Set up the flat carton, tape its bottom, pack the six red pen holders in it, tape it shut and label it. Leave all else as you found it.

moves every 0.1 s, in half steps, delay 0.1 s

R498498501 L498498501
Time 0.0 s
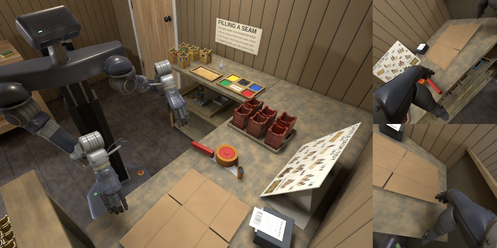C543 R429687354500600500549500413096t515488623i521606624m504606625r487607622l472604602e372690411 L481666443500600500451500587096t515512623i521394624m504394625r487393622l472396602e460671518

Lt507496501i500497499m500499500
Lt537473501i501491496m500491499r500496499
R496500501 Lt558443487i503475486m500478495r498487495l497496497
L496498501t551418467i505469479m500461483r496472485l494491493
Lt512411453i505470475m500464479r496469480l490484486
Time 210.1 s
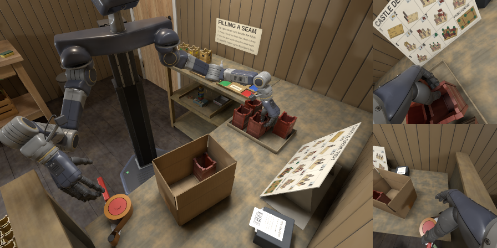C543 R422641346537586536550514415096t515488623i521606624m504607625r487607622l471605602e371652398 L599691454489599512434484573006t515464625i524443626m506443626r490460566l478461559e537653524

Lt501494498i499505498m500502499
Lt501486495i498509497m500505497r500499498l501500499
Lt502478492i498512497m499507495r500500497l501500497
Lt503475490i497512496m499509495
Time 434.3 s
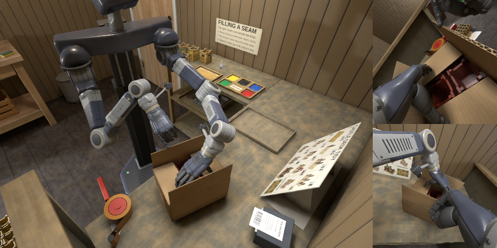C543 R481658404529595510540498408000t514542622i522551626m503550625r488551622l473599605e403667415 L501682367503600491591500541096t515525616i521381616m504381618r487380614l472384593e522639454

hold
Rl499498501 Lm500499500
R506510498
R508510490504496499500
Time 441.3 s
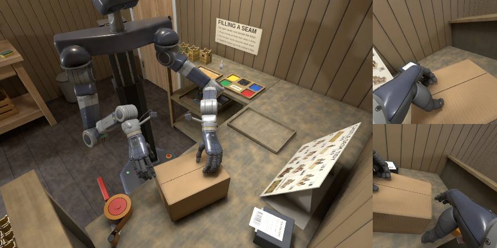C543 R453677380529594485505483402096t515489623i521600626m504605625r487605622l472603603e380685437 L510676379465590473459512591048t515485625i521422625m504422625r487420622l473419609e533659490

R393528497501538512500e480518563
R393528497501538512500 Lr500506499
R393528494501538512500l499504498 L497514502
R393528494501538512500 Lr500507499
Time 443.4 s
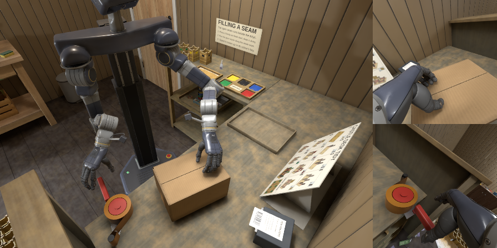C543 R404690377502597476452480415096t515489623i521600626m504605625r487605622l472603603e377689464 L510676379465590473459512591048t515485624i521422625m504422625r488422621l473419609e533659490

hold
Rt513499500 Lr499503501
Rt512500499
Rt512500498 Lt499500501r499502501
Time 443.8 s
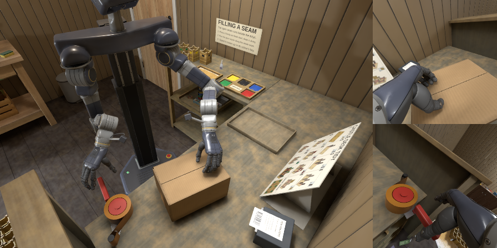C543 R404690377502597476452480415096t531488623i521600626m504605625r487605622l472603603e377689464 L510676379465590473459512591048t515485624i521422625m504422625r487422622l473419609e533659490

Rt513500498
Rt512500497 Lr499502500
Rt509500498
Rt510500497
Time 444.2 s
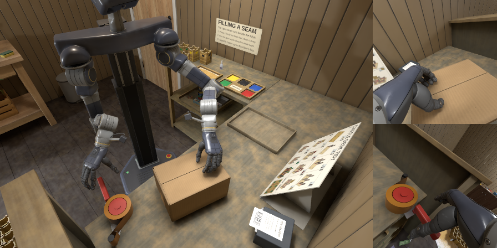C543 R404690377502597476452480415096t547488620i521600626m504605625r487605622l472603603e377689464 L510676379465590473459512591048t515484625i521422625m504422625r487422622l473419609e533659490

Rt508500498
Rt510501497 Lt499501500
Rt509501497 Lr499501500
R500502500t512501495
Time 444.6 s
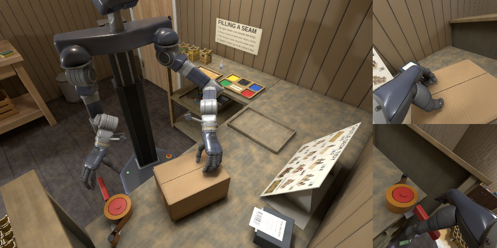C543 R404690377502597476452480415096t558489617i521600626m504605625r487605622l472603603e377689464 L510676379465590473459512591048t515484625i521422625m504422625r487422622l473419609e533659490

R499516498t513501494
R498534497t512501494
R495552496500502500500t510502495
R494564495t510502495
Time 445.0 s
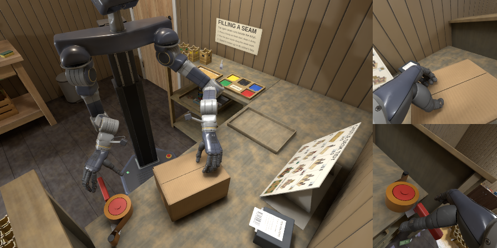C543 R404695376502597477451480415096t572490610i521600626m504605625r487605622l472603603e377689467 L510676379465590473459511591047t515484625i521422625m504422625r487421621l473419609e533659490

R494564495
R493556493 Lt499502500
R494548492 Lr499501501
R495542493
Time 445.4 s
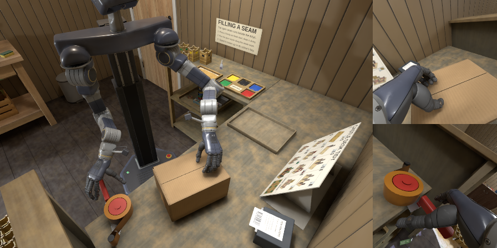C543 R402710374501597477451480415096t580492605i521600626m504605625r487605622l472603603e379688476 L510676379465590473459512591048t515484625i521422625m504422625r487421621l473419609e533659490

R494540495
R494538495
R494536495
R495532493
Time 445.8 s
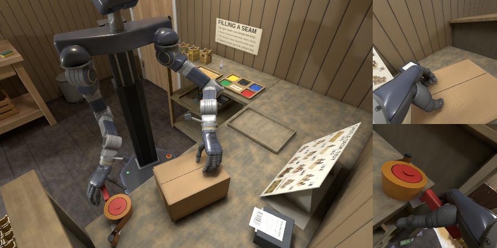C543 R401718373501597477451480415096t580492605i521600626m504605625r487605622l472603603e380688478 L510676379465590473459512591048t515484624i521422625m504422625r487422622l473419609e533659490

R497524495 Lt500502499r500500501
R496516498
R497508500
Lt499502500
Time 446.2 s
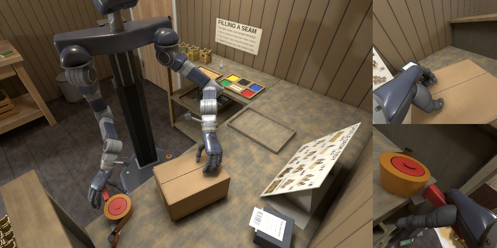C543 R401722372501597477451480415096t580492605i521601626m504605625r487605622l472603603e380688478 L510676379465590473459512590048t516485623i521422625m504422625r488422622l473419609e533659490

R500500500 Lt499502501
hold
Ri501506498m500493500r500495500l501495503 Lt498502501r499500500
Ri501500500m500487501r500487502l499490505
Ri502487503m499487501r498487502l497488505
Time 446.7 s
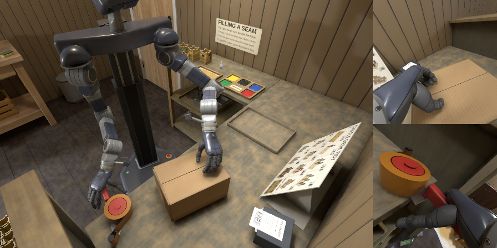C543 R401722372501597477451480415095t580492605i521602625m504601625r487602622l472601604e380688478 L510676379465590473459512590048t515484624i521422625m504422625r488421622l473419609e533659490

Ri501487503m498488500r496486501l497488505 Lr498500501
Ri500487502m500487499r497486500l498488504
Ri500493501m501487498r499487500l498488503 Lr498499501
Rm502487498r501487499l499488503 Lt499503500
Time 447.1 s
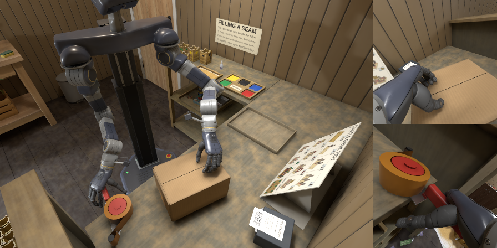C543 R401722372502597477451480415077t580492606i522584629m503584625r484584623l469586610e380688478 L510676379465590473459512591048t515484624i521422625m504422625r487421622l473419609e533659490

Ri501503500m501488497r502487498l500488502
Ri500501500m500488496r502488498l502488501 Lr499499501
Ri500499500m500488496r502488497l503489500
Rm500489495r502488496l504489500
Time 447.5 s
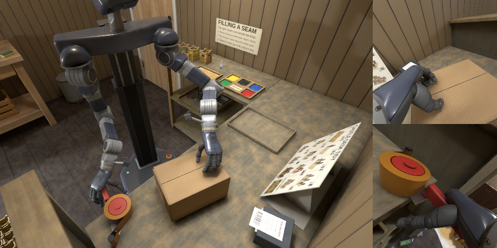C543 R401722372502597477451480415070t580492606i522584629m504570622r485570622l468572613e380688478 L510676379465590473459512591048t515484624i521422625m504422625r487421622l473419609e533659490

Ri500498500m500489495r502488496l504489499
Ri500497500m500489494r501489495l504489498
Ri500496500m500490494r501489494l504489498
Ri500496500m501490493r501489494l504490497
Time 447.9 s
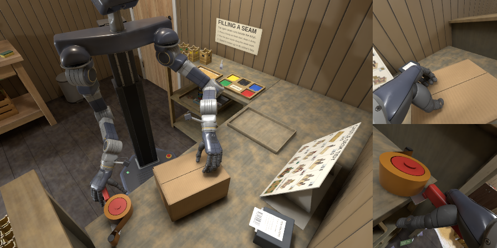C543 R401722372502597477451480415061t580492605i522581629m504555615r488553616l474556611e380688478 L510676379465590473459512590048t515484624i521422625m504422625r487422622l473419609e533659490

Ri499497500m501491493r502490493l504490496 Lr500499500
Ri499497499m500491492r502491493l504490496
Rm500492492r501491492l504491495
Ri500498500m500492492r501492492l504492496 Lt499504501r499498501
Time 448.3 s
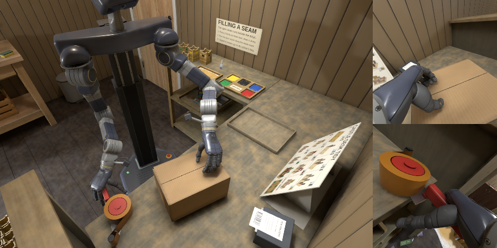C543 R401722372502597477451480415053t580492605i521576629m505543606r489541607l478544607e380688478 L510676379465590473459512590048t515484624i521422625m504422625r488421621l473419609e533659490

Ri500495499m500493491r501492492
Rm500494491r501493491l502497497
Ri500497499m500494491r501493491
Ri500497499m500495491r501494491l502500498
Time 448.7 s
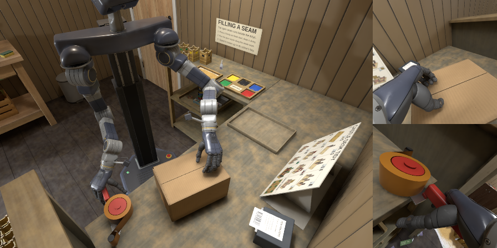C543 R401722372502597477451480415046t580492605i521571628m505535596r491532599l480537603e380688478 L510676379465590473459511591047t515484625i521422625m504422625r488421621l473419609e533659490

Ri500496499m500495491r501494491l502498497 Lt499505500
Rm500496491r501495491l503498497
Ri500496498m500498492r500496492l503498497
Rm501498493r500498493l502497497 Lt499505499
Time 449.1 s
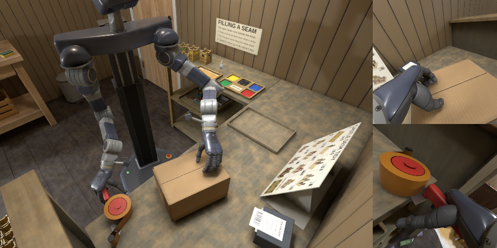C543 R401722372502597477451480415041t580492605i521567627m505529584r492524586l481534600e380688478 L510676379465590473459511591047t515484625i521422625m504422625r488421621l473419609e533659490

Rm501498492r500500495l502498497
Rm501499492r500501496l502498497
Rr500501497l502498497
Rt489507508i500494500r500501497l503498497
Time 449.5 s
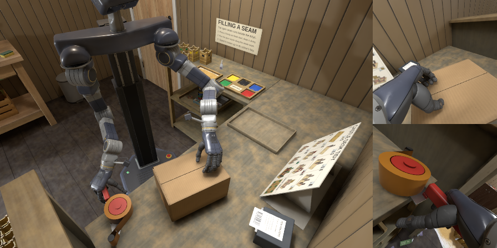C543 R401723372501597476451480415039t580492605i521565625m506528579r492524578l481532596e380688478 L510676379465590473459512590049t515485624i521422625m504422625r488421621l473419609e533659490

Rt482514512r500501497l503498497
Rt481525513i500494500r499502497l503499497 Lt499504501
Rt480524512i500494500l502499497
Rt478528507i500494499r499502497l502499497 Lt499503501
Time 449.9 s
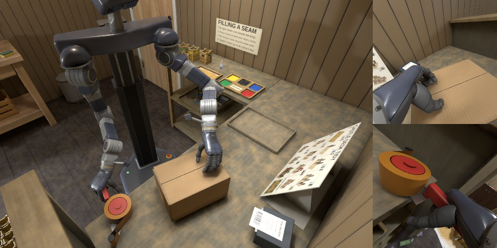C543 R401723372501597476451480415015t559513620i521558625m506528579r492525576l482531594e380688478 L510676379465590473459512590048t515485624i521422625m504422625r488421621l473419609e533659490

Rt481532500i500496500r499501496l502498496
Rt488532495i500495499 Lr498498501
Rt494531489i499494499l503499496
Rt496528484l503499496
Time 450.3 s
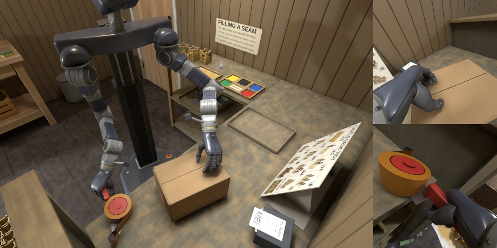C543 R401723372501597476451480415000t540550619i521552625m506528579r491526576l482529591e380688478 L510676379465590473459512591048t515485625i521422625m504422625r487421621l473419609e533659490

Rt497526482i499498500l503499496
Rt496524479i500502501l503499496 Lr499497501
Rt495521478i501506502l503499496
Rt495521477i501504500l503499496
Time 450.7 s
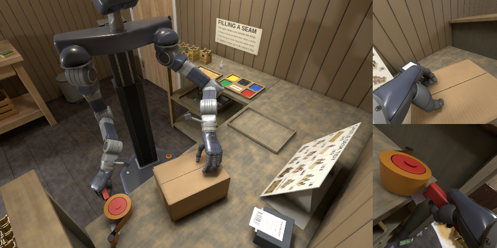C543 R401723372501597477451480415000t537567607i520554626m506528578r491526575l482528587e380688478 L510676379465590473459512591048t515485625i521422625m504422625r487421621l473419609e533659490

Rt495520477i502505501l503499496
Rt496518476i503504500l503500496
R498496501t496517476i502500499
Rt496517476i501496498l503500496
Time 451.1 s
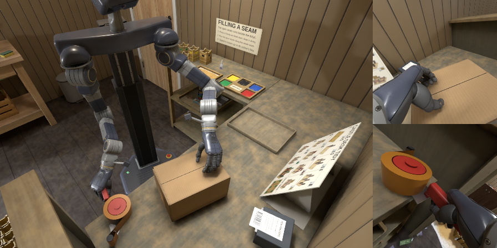C543 R401723372501597477451480415000t536570601i522559626m506528579r491526576l482527584e380688478 L510676379465590473459512591048t515485625i521422625m504422625r487421621l473419609e533659490

R500494500i500496499 Lt500503500
hold
hold
Lr499497502
R500496500
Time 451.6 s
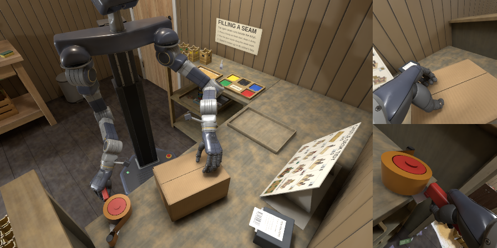C543 R401722372501597477451481415000t535571598i522556625m506528578r491526575l482527582e380688477 L510676379465590473459512591048t515485624i521422625m504422625r487421622l473419609e533659490

R500490500
R500484500 Lr499497501
R500476500
R501464502
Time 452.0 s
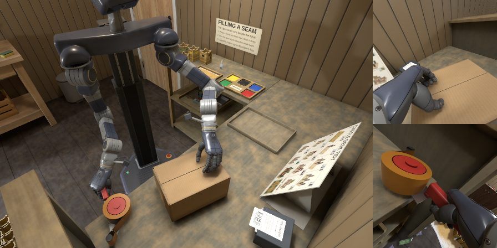C543 R401719372501597477451481415000t535571598i522556625m506528578r491526575l482527582e379688477 L510676379466590473459512590048t515485624i521422625m504422625r488422622l473419609e533659490

R501456504
R503444508 Lr499496500
R508428511498500497500
R509414513
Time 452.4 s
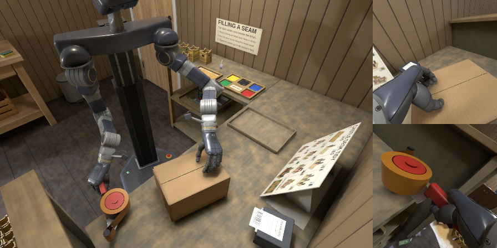C543 R402708373501597477451481415000t535571598i522556625m506528579r491526575l482527582e379688474 L510676379465590473459512590048t515485624i521422625m504422625r488421622l473419609e533659490

R510410515 Lt499503499
R510420515
R508440511
R503464508
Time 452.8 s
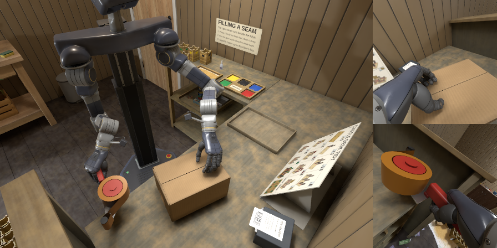C543 R404691376501597477451481415000t535571598i522556625m506528579r491526575l482527582e377689465 L510676379465590473459511590048t515485623i521422625m504422625r488421621l473419609e533659490

R501484504 Lt499502501
R500494500
hold
hold
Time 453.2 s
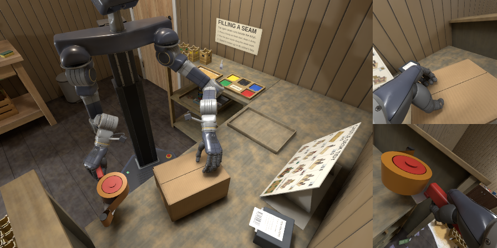C543 R404689377501597477451481415000t535571598i522556625m506528579r491526575l482527582e377689463 L510676379465590473459511590048t515485624i521422625m504422625r488421621l473419609e533659490

Lr499497501
R498498501496500498500
R498500501
hold
R500498500
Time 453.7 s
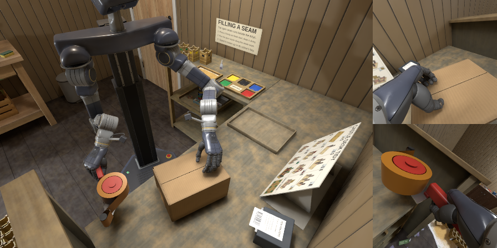C543 R404690377501597477451480415000t535571598i522556625m506528579r491526575l482527582e377689464 L510676379465590473459511591048t515485624i521422625m504422625r488421621l473419609e533659490

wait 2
Rt498516479l500503500
Rt498516478l501500496 Lt499502501
Lr499498502
Rt497515479l502498494
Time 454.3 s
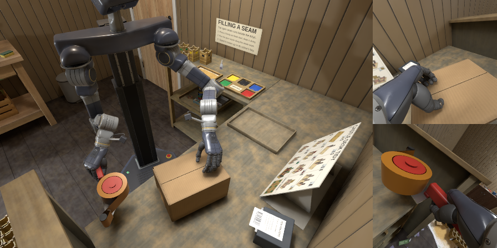C543 R404690377501597477451480415000t536571597i522556625m506528579r491526576l480528580e377689464 L510676379465590473459511591048t515485625i521422625m504422625r488421621l473419609e533659490

Rt496515479
Rl502500496 Lr498497501
Rt496515479l502501496 Lt498503500
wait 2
Rt498515478l502501496
Lt499503499r499497500
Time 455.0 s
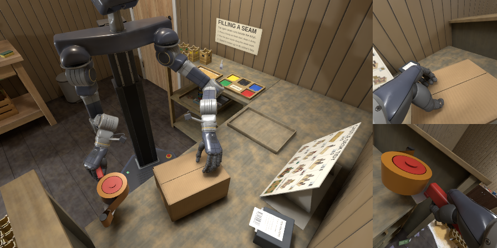C543 R404690377501597477451480415000t536571596i522556625m506528579r491526576l480528573e377689464 L509676379465590473459512590048t515485624i521422625m504422625r487421622l473419609e533659490

Rt497514478
hold
hold
Rl503500496 Lt499502500
hold
hold
Lr500497501
Lt499502501
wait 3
R503492498494494502500
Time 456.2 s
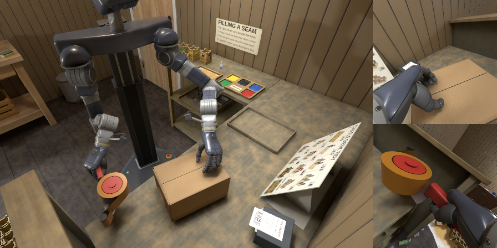C543 R404690377501597477451480415000t535571595i522556625m506528578r491526576l480528573e377689464 L510676379465590473459511590048t515484625i521422625m504422625r488421621l473419609e533659490

R510484493493488507500
R516478489489480515500
R521474485485474520500 Lr499498501
R525468483483470524500
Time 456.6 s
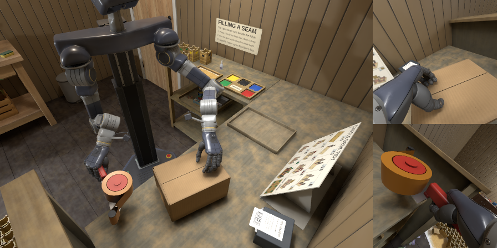C543 R406687374495596471463471411000t535571595i522556625m506528579r491526576l480528573e377689463 L510676379465590473459511590048t515485625i521422625m504422625r488421621l473419609e533659490

R526466482482468527500
R526466482482468527500
R526466482481468525500 Lr498498502
R526466482483466524500 Lt499503499
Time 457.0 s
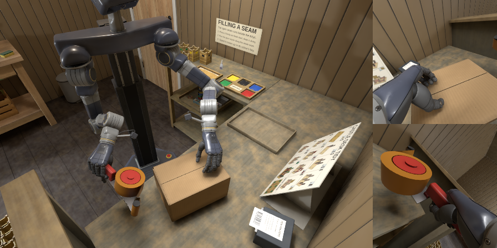C543 R412679369482588455497454411000t535571595i522556625m506528578r491526576l480528573e377689463 L510676379465590473459511590048t515485625i521422625m504422625r488421622l473419609e533659490

R526466482483466524500
R525466483481466525500
R525468483482466527500
R523468481484468526500 Lr499497500
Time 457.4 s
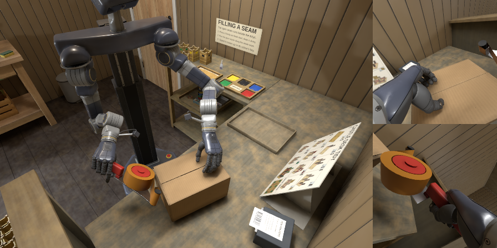C543 R418672364477576440531447421000t535571595i522556625m506528578r491526576l480528573e377689464 L510676379466590473459512590049t515485624i521422625m504422625r487421622l473419609e533659490

R523468481483468524500
R523468481483466524500 Lt498502501
R523468481484466526500e492500479
R523466481484466526500e488498469 Lr499497501
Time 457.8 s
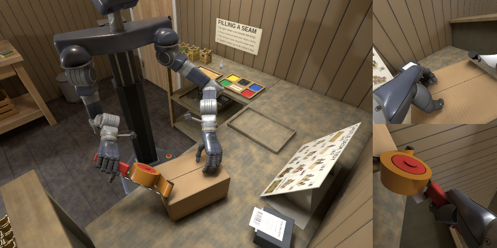C543 R423664359479563425560448439000t535571595i522556625m506528578r491526576l480528573e376689461 L510676379465590473459512591048t515485624i521422625m504422625r487421621l473419609e533659490

R521470481484468526500e488496469 Lt499502501
R525468483486466525500e490496465
R525470483486466525500
R525472483485466528500 Lt499502500
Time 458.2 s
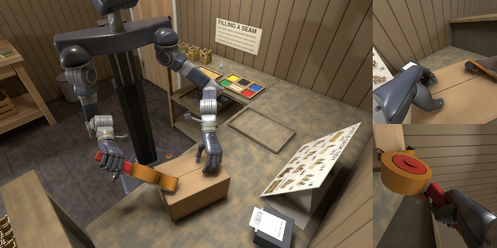C543 R429657354487549414583457463000t535571595i522556625m506528578r491526576l480528573e373688453 L509676379465590473459511590048t515484625i521422625m504422625r487421622l473419609e533659490

R522472480486466529500
R522472480486466529500t499514479
R522474480486466532500t498514479
R521474481486464532500
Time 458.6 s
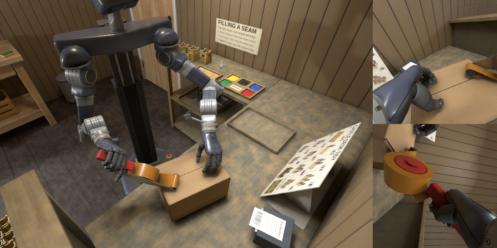C543 R433650350498537407594470486000t536572594i522557625m506528578r491526575l481527573e369686444 L510676379465590473459511590048t515485625i521422625m504422625r487421622l473419609e533659490

R521474481487464534500t496513480
R518474477486466536500
R518474477485466538500i500496499 Lt499503499
R519474475485466538500
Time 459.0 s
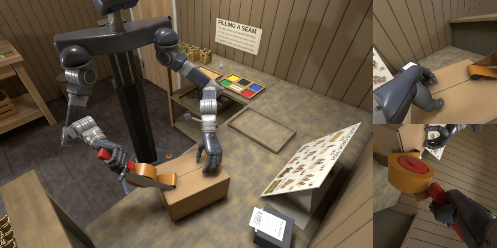C543 R440642345518526405598493517000t536572593i522557626m506528578r491526575l481527572e355673424 L509676380465590473459512590048t515484625i521422625m504422625r487421622l473419609e533659490

R519474475483466539500
R519474475483466541500 Lr500498501
R519476475483466541500
R520478476483468539500
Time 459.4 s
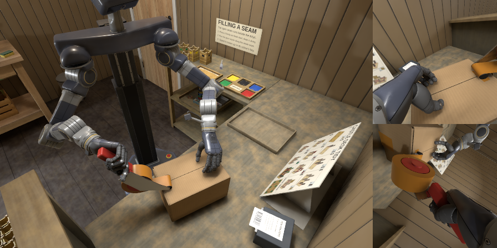C543 R445635340536521409590517540000t536572593i521557626m506528577r491526574l481527572e348656409 L510676380466590473459512590050t515486624i521422625m504422625r488421622l473419609e533659490

R518480477482472537500t498513480 L497512500t500500501
R512486482483478531500
R509492489486484525500t498513480 Lr499499501
R504500492491490519500
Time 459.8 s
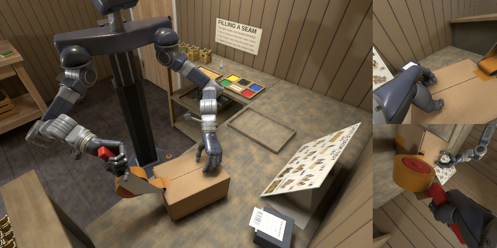C543 R448631336548520414578535552000t537571592i522557625m506528578r491527575l480528572e350646402 L510676380465590473459511590049t515486624i521422625m504422625r488421622l473419609e533659490

Lt500499500
Ri500497499
hold
R500498503501502504500 Lt500498500r499498500
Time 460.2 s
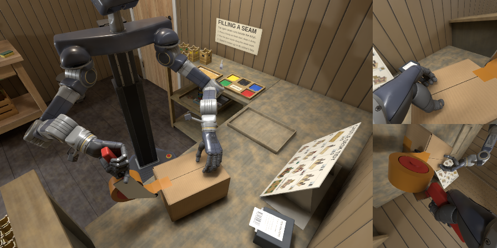C543 R449631336549520415576539552000t537571592i522556625m506528578r491527575l480528572e350645401 L510676379466590473459511590049t515486625i521422625m504422625r488421622l473419609e533659490

hold
R498498501 L494514499t500498500
R493498500503500500500 L490512497t500498500r499499501 B500501501
R486498500 L487512495501502502500 B501502503
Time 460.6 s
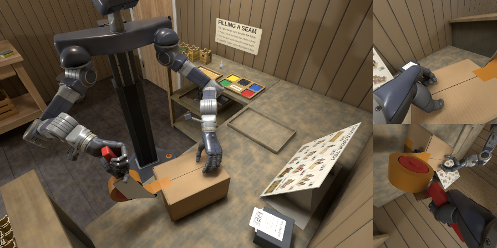C543 R448631336548521415576540552000t537571592i522556625m506528578r491527575l480528572e350644401 L509676379465590473459511590049t515485624i521422625m504422625r487420621l473419609e533659490

R480498499503502500500 L481512494t500498500 B501504504
R476498497 L474512491501504502500 B502505506
R472498498503504500500 L470512489t500498500 B502506507
R466498497 L465514488502504503500r500499501 B502507508
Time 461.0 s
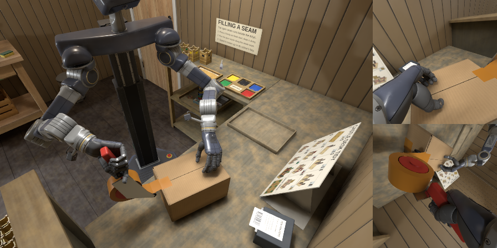C543 R448631336548521415576539552000t537571592i522556625m506528578r491527575l480528572e351645402 L509676379466590473459512590048t515485624i521422625m504422625r487421621l473419609e534659490

R461500496501504502500 L461514486502506503500 B503508509
R453498496501504502500 L454512483502506503500 B503509511
R449498494500506500500 L450512481502506503500e493494469 B503511512
R447498493502506499500 L447512481502508503500r500500501 B503512513
